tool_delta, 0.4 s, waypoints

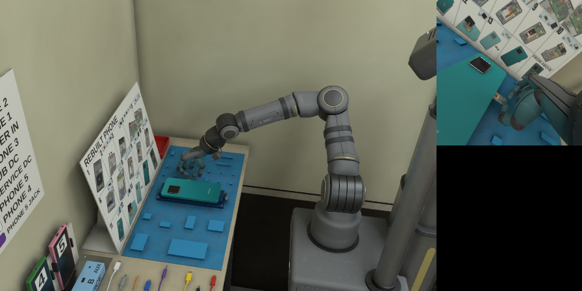R -66 905 1128, -4 99 -14, -97 0 24, 6, tips 15 25 90, 15 50 92, 5 38 54. Base. Camera 928, 2 57 82, 100 -3 0

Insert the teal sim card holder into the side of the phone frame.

R513499502500500500494t500504498i501496498m500500499 B500500500
